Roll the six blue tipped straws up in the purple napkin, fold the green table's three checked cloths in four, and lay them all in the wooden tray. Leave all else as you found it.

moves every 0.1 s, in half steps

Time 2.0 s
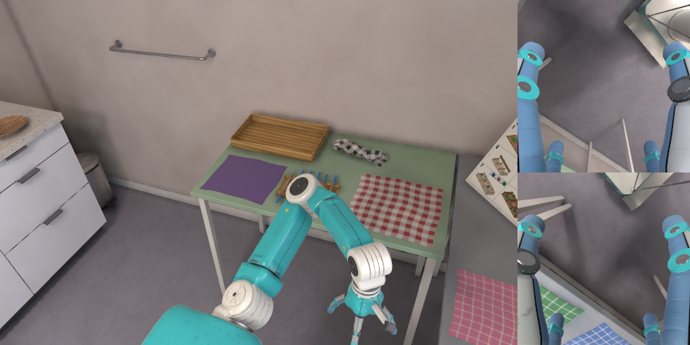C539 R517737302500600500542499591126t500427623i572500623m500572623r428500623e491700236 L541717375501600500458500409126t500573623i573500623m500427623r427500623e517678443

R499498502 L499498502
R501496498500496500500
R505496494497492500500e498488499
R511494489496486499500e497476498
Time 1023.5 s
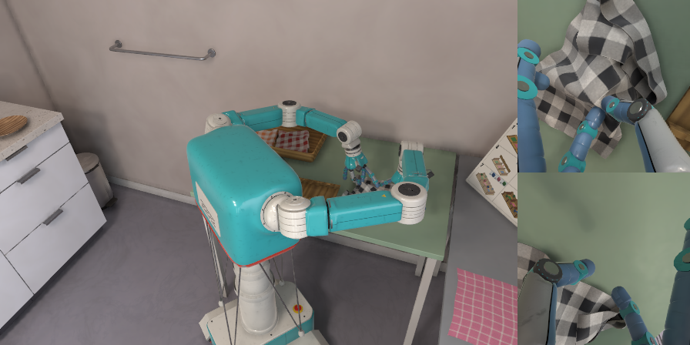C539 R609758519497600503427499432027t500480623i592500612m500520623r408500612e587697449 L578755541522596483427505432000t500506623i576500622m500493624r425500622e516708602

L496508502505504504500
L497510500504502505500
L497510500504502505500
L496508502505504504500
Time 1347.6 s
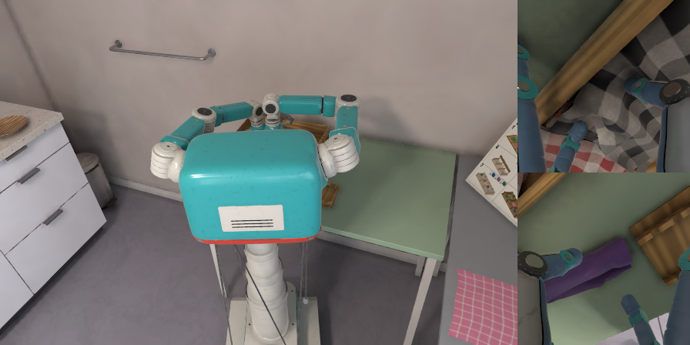C539 R498742590500600500474500404056t500465623i595500610m500534623r405500610e568691572 L483768640508598517409500542054t500535623i589500615m500467623r404500609e431697580

L506498495
L506496495i503500497
L506496495i503500497
L505496496i503500497
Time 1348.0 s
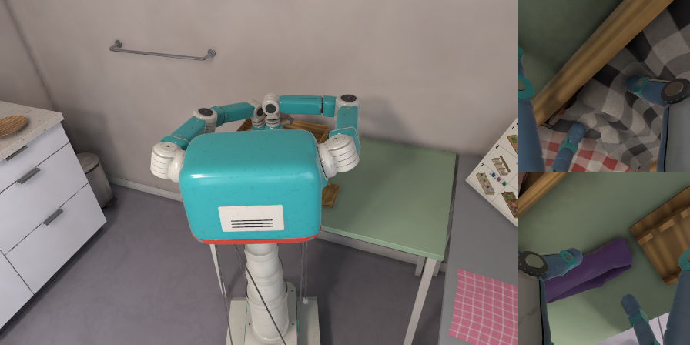C539 R498742590500600500474500404056t500465623i595500610m500534623r405500610e568691572 L485768639508598517409500542058t500536623i591500613m500465623r403500608e432697580

L505496496i502500498
hold
hold
Li504500497
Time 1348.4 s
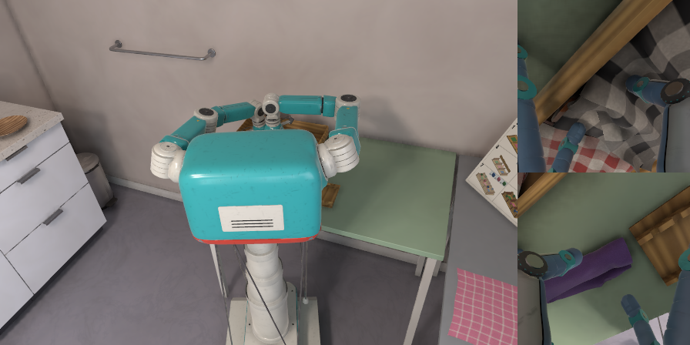C539 R498742590500600500474500404056t500465623i595500610m500534623r405500610e568691572 L486768639508598517409500542058t500536623i590500614m500465623r403500608e432697580

hold
hold
L498492499i503500497
L498484499i503500497
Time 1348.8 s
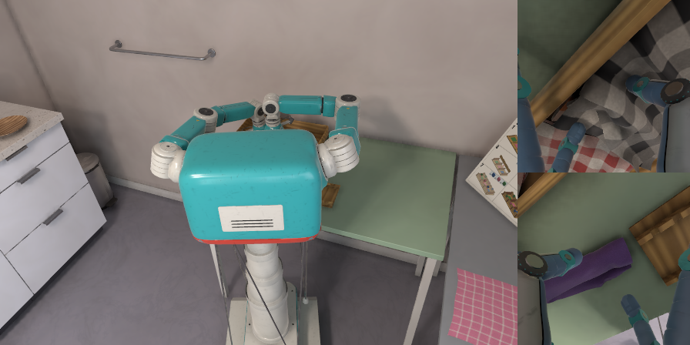C539 R498742590500600500474500404056t500465623i595500610m500534623r405500610e568691572 L485767639508598517409500542058t500536623i593500611m500465623r403500608e432697580

L500476497i503500497
L500470497
L498466499
L494464498500498500500
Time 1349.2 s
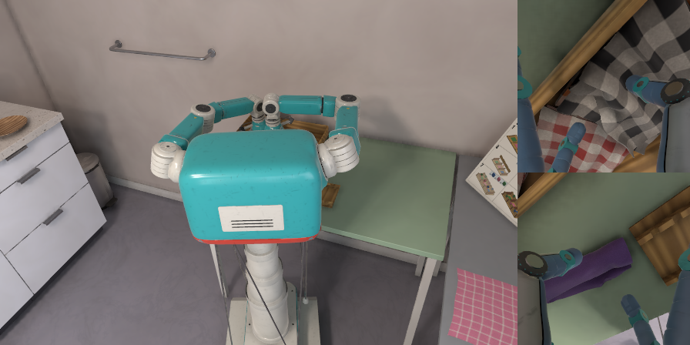C539 R498742590500600500474500404056t500465623i595500610m500534623r405500610e568691572 L485761639508598517409500542058t500536623i593500611m500465623r403500608e430693581

L491464495
L486464495498498499500
L484466495
L482466497500498500500
